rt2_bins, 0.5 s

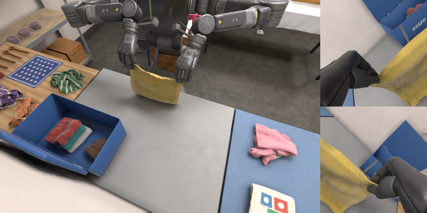R 473 -44 1031, 17 1 -99, 98 7 17, 0, tips 15 37 125, 18 51 126, 4 50 126, -12 47 122, -27 49 109. L 497 176 1027, 16 -5 -99, -95 28 -17, 0, tips 15 -40 126, 16 -54 126, 3 -50 127, -13 -47 122, -28 -49 109. Base. Camera 964 209 1514, -53 -13 -84, -24 97 0

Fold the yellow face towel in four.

0 158 125 106 128 128 128 255 128 128 128 128 128 128 128 128 128 128 128 128 128 128 128 158 125 106 128 128 128 255 128 128 128 128 128 128 128 128 128 128 128 128 128 128 128 128 128 128
